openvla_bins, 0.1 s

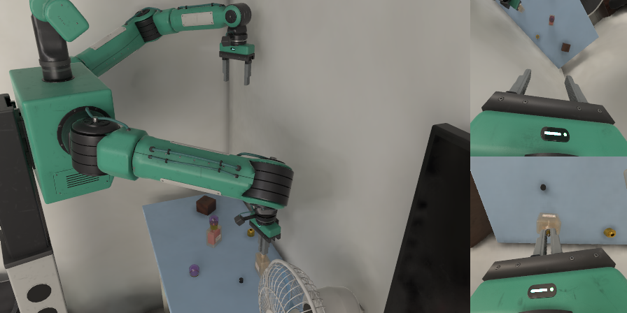R 94 309 1308, -2 89 46, -53 -40 75, 9. L 5 -263 1339, -1 89 45, -84 -25 48, 72. Base. Camera 975, 1 -89 -46

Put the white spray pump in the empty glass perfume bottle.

128 129 128 128 128 128 14 128 128 128 128 128 128 167 128 128 128
